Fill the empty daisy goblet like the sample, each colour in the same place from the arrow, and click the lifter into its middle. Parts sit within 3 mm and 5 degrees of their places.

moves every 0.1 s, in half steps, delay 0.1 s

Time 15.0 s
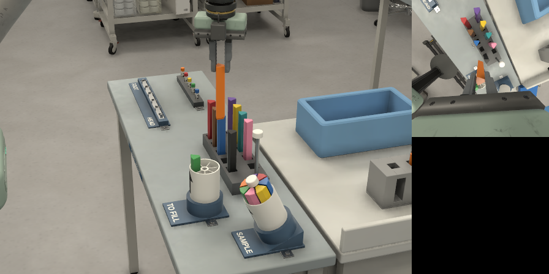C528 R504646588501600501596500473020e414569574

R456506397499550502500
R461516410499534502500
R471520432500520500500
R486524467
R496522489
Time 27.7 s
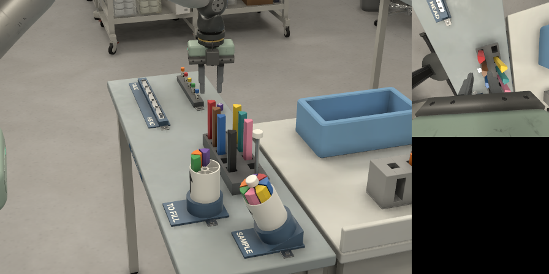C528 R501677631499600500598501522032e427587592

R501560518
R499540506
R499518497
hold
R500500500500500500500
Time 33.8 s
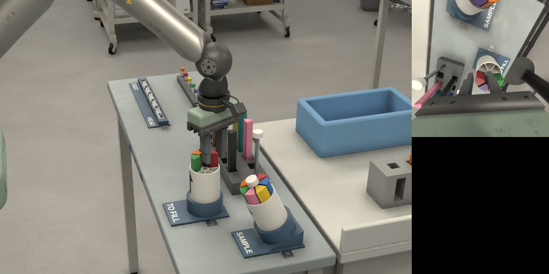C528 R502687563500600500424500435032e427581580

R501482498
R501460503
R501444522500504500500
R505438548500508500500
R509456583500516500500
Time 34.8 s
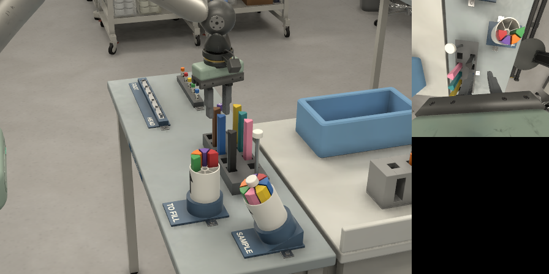C528 R506673597500600500409500459032e421584597

R509546587500520500500e511548549
R504568550503512499500e515544535
R502564521
R500544504
R500522500500500500500
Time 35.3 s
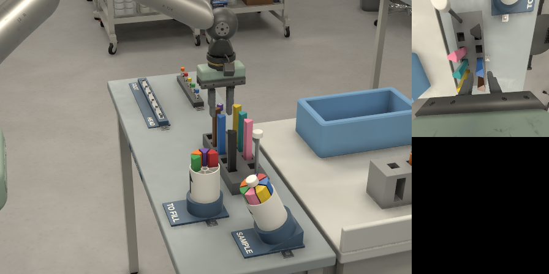C528 R507686614500600500404500473032e424594605

hold
hold
hold
R501500498500500500485
hold
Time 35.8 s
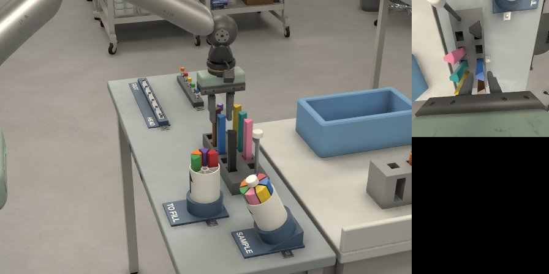C528 R507688614500600500404500473020e424594605

R500500500500500500495
hold
R500498500
R500484500
R500464500
R500434500
R500408500500496500500
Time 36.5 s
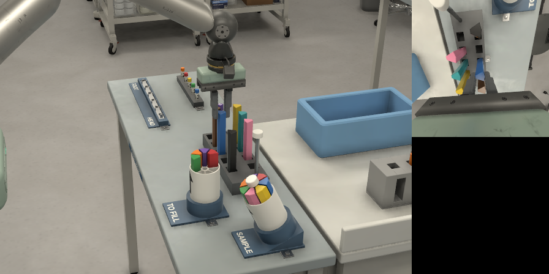C528 R507682614500600500404500473020e423591604

R500394500500476500500
R500394500500452500500
R499406497499434502500
R499422493499420502500
R500440476500416500500
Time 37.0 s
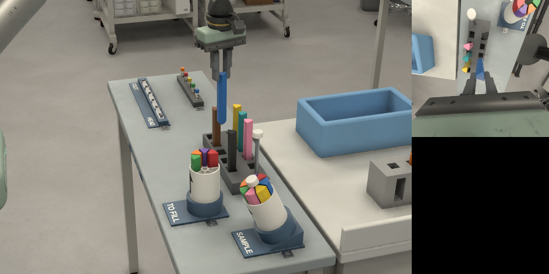C528 R507655613500600500423500437020e419582597

R496454454500416500500
R494470440500414500500
R495484434500414500500
R494494431500414500500e493478462
R494498430500414500500
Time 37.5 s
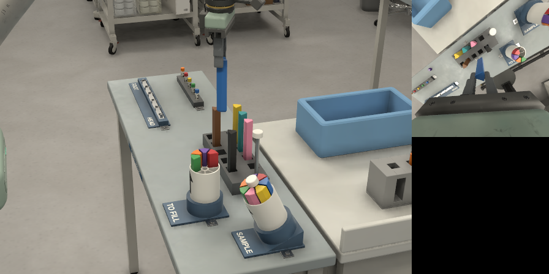C528 R506646599500600500494500400020e417574585

R494500430500416500500
R494500430498416499500
R494500430498414499500
R493502429499414502500
R494502425499414502500
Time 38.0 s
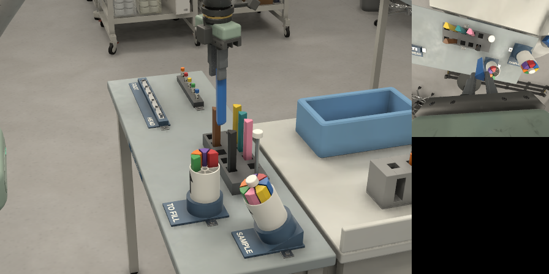C528 R504646579500600500569500427020e416569572

R493502422500416500500
R493508422500432500500
R492516424500454500500
R495524447500476500500
R499524478
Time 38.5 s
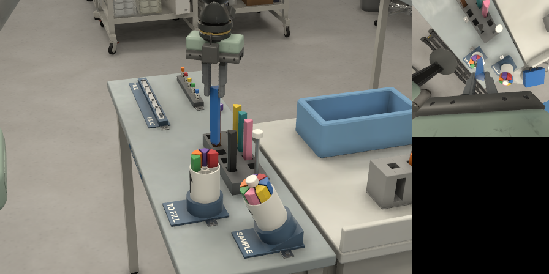C528 R503649558500600500598500481020e415568562

R500516496
hold
hold
hold
R501508503500498500500
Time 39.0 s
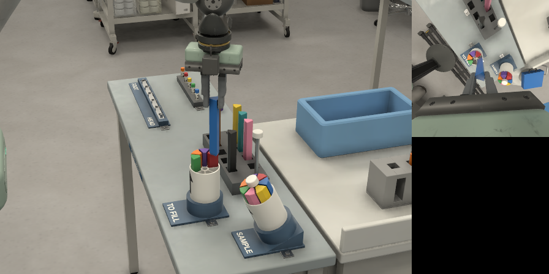C528 R502651557500600500598500481020e416568562

R500516504
R499528502500498500500
R500536500
R500546500
R500556500
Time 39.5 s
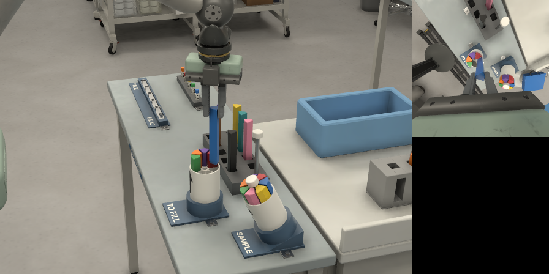C528 R503660558500600500598500483020e418570562

R500574500
R500588500e529524509
R500590500
R500578500
R500554500
